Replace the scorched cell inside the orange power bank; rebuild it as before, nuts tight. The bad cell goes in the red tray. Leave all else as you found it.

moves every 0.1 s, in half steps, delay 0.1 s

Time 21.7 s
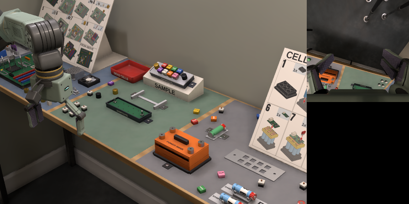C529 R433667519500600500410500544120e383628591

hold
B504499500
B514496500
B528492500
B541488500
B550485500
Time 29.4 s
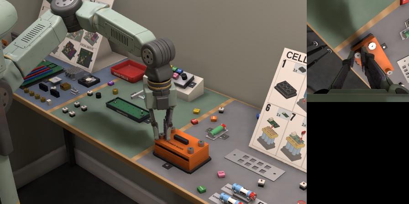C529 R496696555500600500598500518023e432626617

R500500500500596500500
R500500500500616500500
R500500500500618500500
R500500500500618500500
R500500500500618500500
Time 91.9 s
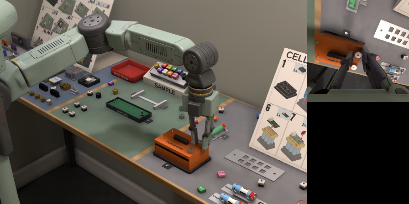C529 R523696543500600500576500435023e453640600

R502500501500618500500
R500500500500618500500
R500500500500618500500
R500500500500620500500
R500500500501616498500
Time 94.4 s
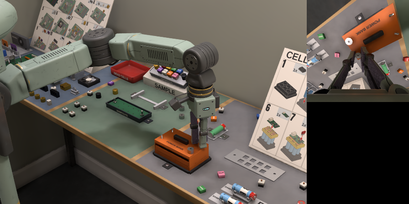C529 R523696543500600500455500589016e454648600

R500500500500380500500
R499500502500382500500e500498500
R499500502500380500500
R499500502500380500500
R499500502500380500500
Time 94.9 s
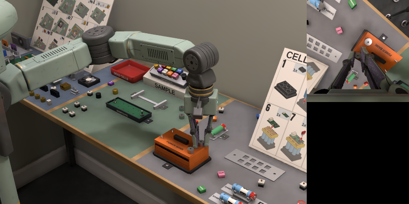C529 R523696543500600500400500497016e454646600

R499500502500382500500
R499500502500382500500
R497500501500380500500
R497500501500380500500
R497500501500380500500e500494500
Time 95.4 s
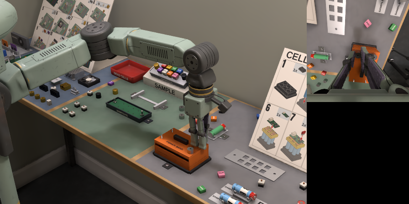C529 R523696543500600500458500409016e453643600

R498500499500380500500
R498500499500380500500
R498500499500382500500
R498500499500380500500
R498500499500380500500
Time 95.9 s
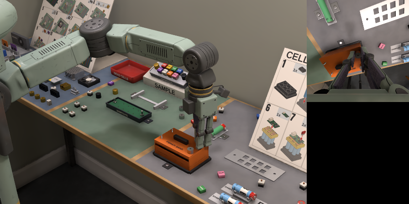C529 R523696543500600500564500423016e453640600

R498500499500380500500
R500500500500378500500
R501500498500380500500
R501500498500390500500
R500500500500430500500
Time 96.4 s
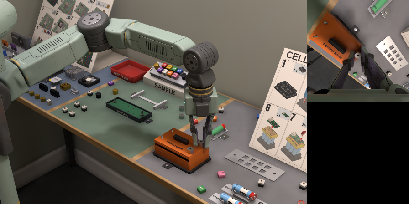C529 R523696543500600500597500523016e452635599

R500500500500476500500
hold
hold
R500500500500502500510
R500500500500512500508
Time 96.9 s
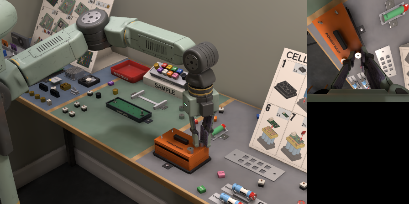C529 R523696543500600500595500532017e452635599

R500500500500552500500
R500500500500594500500
R500500500500614500500e505526504
R500500500500618500500
R502502501500620500500
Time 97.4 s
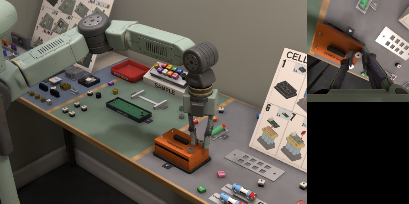C529 R523696543500600500588500453024e453639600

R501500503500618500500
R500500500500618500500
R500500500500616500500
R500500500500620500500
R500500500500618500500
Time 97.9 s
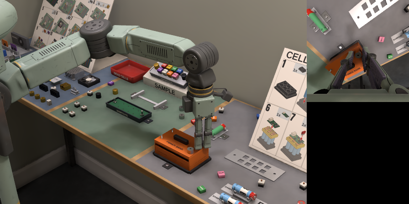C529 R523696543500600500497500400024e453643600

R500500500500618500500
R501500498500618500500
R501500498500620500500
R502500501500618500500
R500500500500620500500
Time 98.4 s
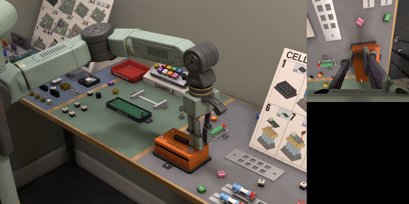C529 R523696543500600500409500459024e454645600

R500500500500620500500
R500500500500620500500
R500500500500618500500
R500500500500618500500
R500500500500618500500
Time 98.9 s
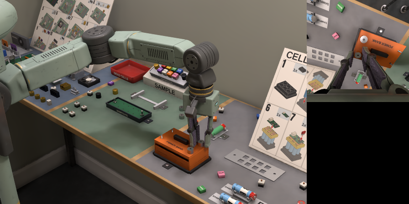C529 R523696543500600500423500564024e454647600

R498502499500620500500e502514501
R499502497500618500500
R501500498500616500500
R500498500500608500484
R499500502500570500500
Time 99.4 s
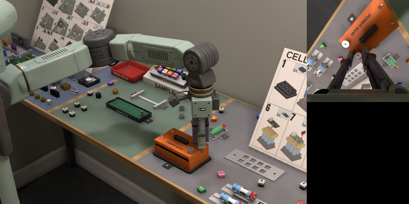C529 R523696543500600500521500598024e455649600

R499500502500520500500
R500500500500456500500
R500500500500406500500
R500500500500386500500
R500500500500384500500e500500500
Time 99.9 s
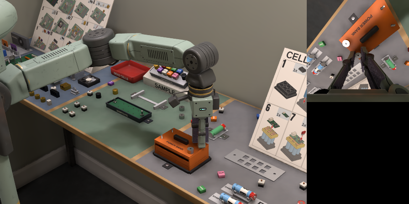C529 R523696543500600500476500597016e454648600

R500500500500380500500
R500500500500380500500
R500500500500380500500
R499500502500382500500
R499500502500382500500
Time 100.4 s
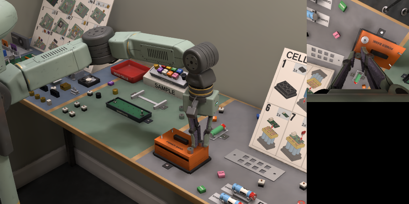C529 R523696543500600500402500521015e454647600

R499500502500380500500
R499500502500382500500
R500500500500378500500
R500500500500378500500e501496498
R500500500500380500500
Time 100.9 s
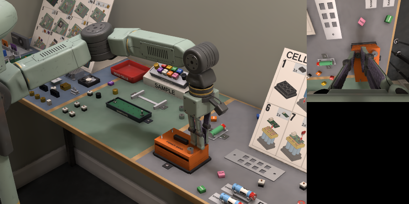C529 R523696543500600500440500420015e454644600

R498500499500382500500
R498500499500380500500
R498500499500380500500
R498500499500378500500
R500500500500382500500
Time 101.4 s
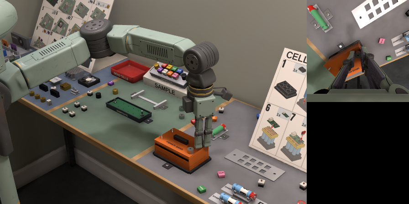C529 R523696543500600500546500411015e453641600

R500500500500380500500
R500500500500380500500
R500500500500382500500e498490499
R500500500500380500500
R500500500500390500510
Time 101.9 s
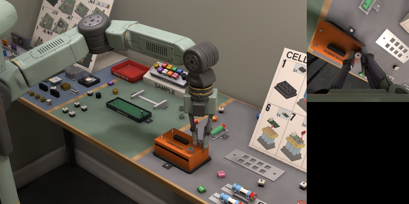C529 R523696543500600500600500503015e452637600

R500500500500432500508
R500500500500486500500
R500500500500548500500
R500500500500596500500
R500500500500614500500
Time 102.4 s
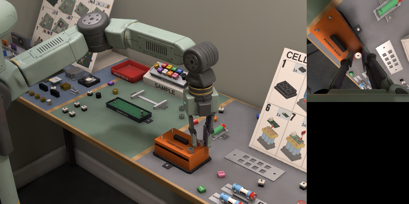C529 R523696543500600500600500495024e452637600

R500500500500616500500
R500500500500618500500
R500500500500620500500
R502500501500620500500
R502500501500618500500
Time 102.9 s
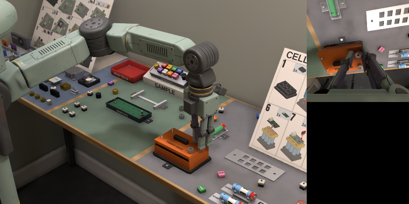C529 R523696543500600500540500408024e453641600

R500500500500618500500
R500500500500620500500
R500500500500618500500
R500500500500620500500e504518500
R500500500500620500500
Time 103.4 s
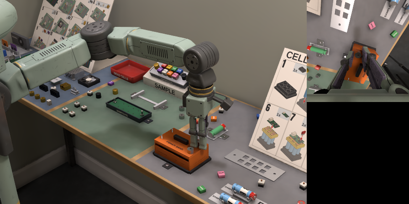C529 R523696543500600501436500423024e454644600

R501502498500620500500
R501500498500616500500
R500500500500620500500
R500500500500618500500
R500500500500618500500
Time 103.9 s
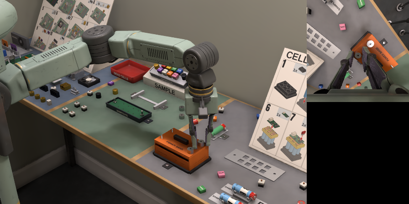C529 R523696543500600500403500525024e454647600

R500500500500618500500
R500500500500618500500
R500500500500620500500
R500500500500620500500
R500500500500620500500
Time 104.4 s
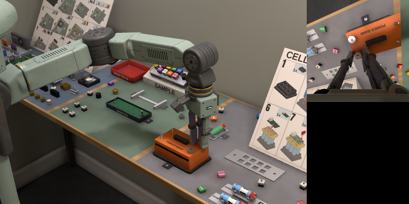C529 R523696543500600500480500598024e454649600

R500500500500610500484e503512499
R500500500500568500500
R498502499502528501500
hold
R500500500500502500500
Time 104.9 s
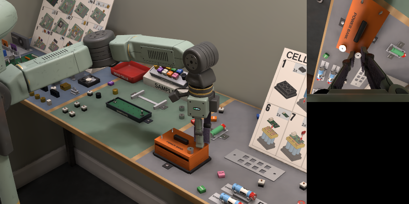C529 R523696543500600500533500594016e455650600

hold
R500500500
R500500500500490500500
R500500500500450500500
R500500500500406500500
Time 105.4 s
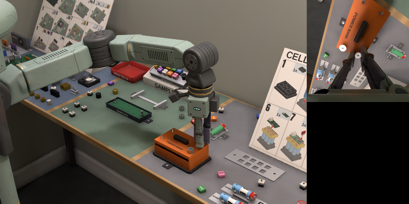C529 R523696543500600500519500598015e455650600

R500500500500384500500
R500500500500382500500
R500500500500380500500
R500500500500380500500
R500500500500382500500e501496498
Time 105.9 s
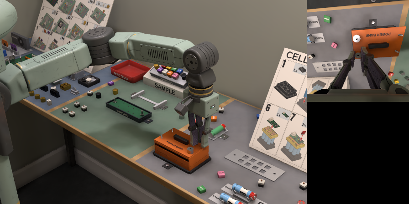C529 R523696543500600500421500561015e454647600

R500500500500378500500
R500500500500380500500
R499500502500380500500
R499500502500380500500
R499500502500382500500e500496500
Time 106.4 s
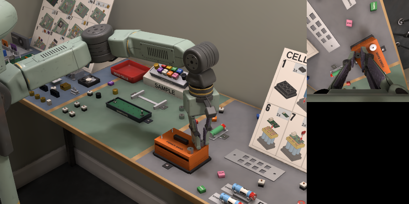C529 R523696543500600500411500455015e454645600

R500500500500380500500
R500500500500380500500
R500500500500380500500
R500500500500380500500
R500500500500380500500
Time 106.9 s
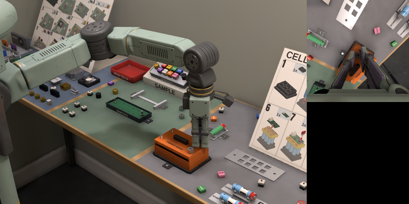C529 R523696543500600500502500400015e453643600

R498500499500380500500
R498500499500380500500
R500500500500382500500
R500500500500384500500e498492499
R500500500500382500500
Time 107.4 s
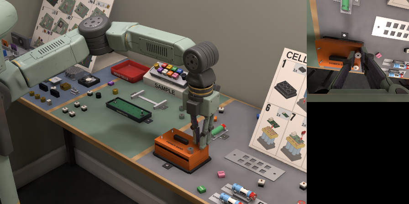C529 R523696543500600500591500459015e453639600

R500500500500380500500
R500500500500390500510
R500500500500432500508
R500500500500486500500
R500500500500548500500
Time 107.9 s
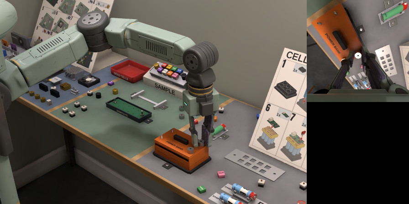C529 R523696543500600500596500529023e452636599

R500500500500594500500
R500500500500614500500
R500500500500620500500
R500500500500618500500
R500500500500618500500
